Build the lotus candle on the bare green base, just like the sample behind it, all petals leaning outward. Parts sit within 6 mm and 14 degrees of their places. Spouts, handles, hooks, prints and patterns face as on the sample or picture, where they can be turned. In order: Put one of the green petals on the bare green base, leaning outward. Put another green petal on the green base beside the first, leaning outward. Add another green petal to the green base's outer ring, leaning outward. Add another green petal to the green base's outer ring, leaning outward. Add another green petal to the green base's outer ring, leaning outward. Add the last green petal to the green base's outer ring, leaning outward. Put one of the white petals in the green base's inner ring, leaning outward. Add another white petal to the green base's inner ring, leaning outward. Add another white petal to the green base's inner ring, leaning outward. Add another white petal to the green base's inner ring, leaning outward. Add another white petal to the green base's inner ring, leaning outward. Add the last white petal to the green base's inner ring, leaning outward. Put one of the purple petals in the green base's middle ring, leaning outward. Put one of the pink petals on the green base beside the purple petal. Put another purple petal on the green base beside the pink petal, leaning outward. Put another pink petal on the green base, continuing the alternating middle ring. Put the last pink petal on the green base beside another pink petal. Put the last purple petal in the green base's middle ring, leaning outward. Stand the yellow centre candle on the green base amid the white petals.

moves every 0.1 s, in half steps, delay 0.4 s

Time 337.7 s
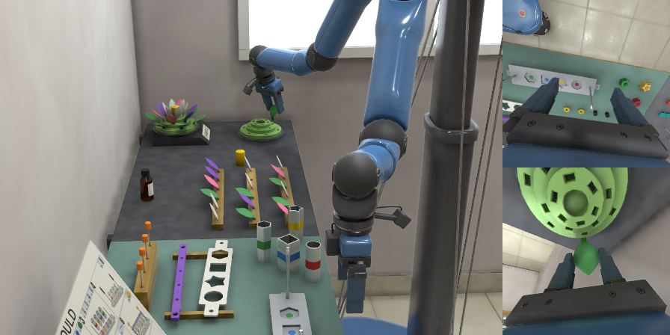C524 R519705854524593526428499569043e552634776 L540674511500600500502500400094e565631585

R499514503
R500514500
R500512500
R500510500
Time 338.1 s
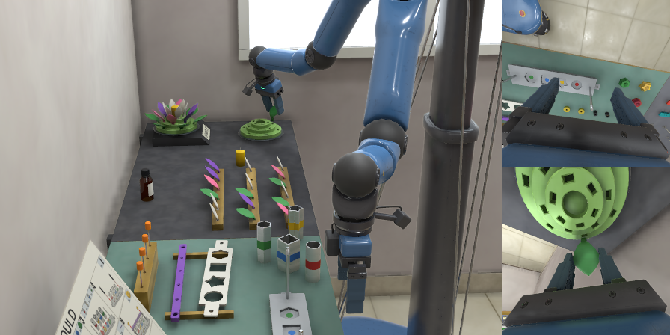C524 R519707854525594524428501569043e551633777 L540674511500600500502500400094e565631585

R500508500
R500510500
R498510501
R500510500
